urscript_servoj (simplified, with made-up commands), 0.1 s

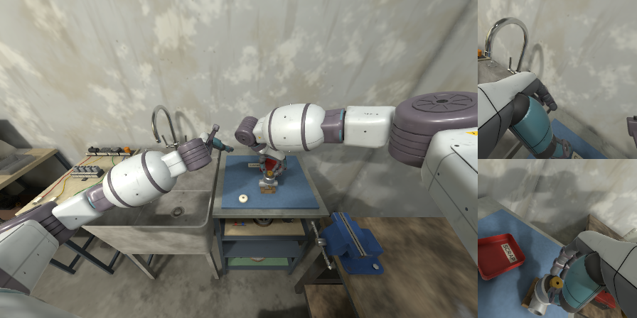R joints 111 12 -111 85 -102 101 -31, 731 2 143, 0 2 -100, 23 -97 -2, 25, tips 22 35 152, 34 79 154, 9 82 154. L joints 53 52 -43 125 10 -77 131, 736 227 252, 68 -46 -57, -56 -83 0, 44, tips 22 -14 153, 22 -101 154, 8 -54 93. Torso joints 527. Camera 162 21 654, 76 18 -62, 23 -97 0
right: servoj([1.9354, 0.2065, -1.9365, 1.4759, -1.7808, 1.7710, -0.5479])
right: rq_move(202)
right: set_thumb([0.022, 0.035, 0.152])
right: set_index([0.034, 0.079, 0.154])
right: set_middle([0.009, 0.082, 0.154])
left: servoj([0.9318, 0.9154, -0.7552, 2.1842, 0.1777, -1.3418, 2.2812])
left: rq_move(161)
left: set_thumb([0.022, -0.014, 0.153])
left: set_index([0.022, -0.101, 0.154])
left: set_middle([0.008, -0.054, 0.093])
set_torso([0.527])

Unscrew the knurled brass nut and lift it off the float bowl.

right: servoj([1.9163, 0.1316, -1.9382, 1.2753, -1.5415, 1.8759, -0.2514])
right: rq_move(206)
right: set_thumb([0.023, 0.037, 0.152])
right: set_index([0.034, 0.078, 0.154])
left: servoj([0.9319, 0.9175, -0.7532, 2.1862, 0.1795, -1.3398, 2.2816])
left: rq_move(160)
left: set_thumb([0.022, -0.013, 0.153])
left: set_index([0.022, -0.102, 0.155])
left: set_middle([0.008, -0.055, 0.093])
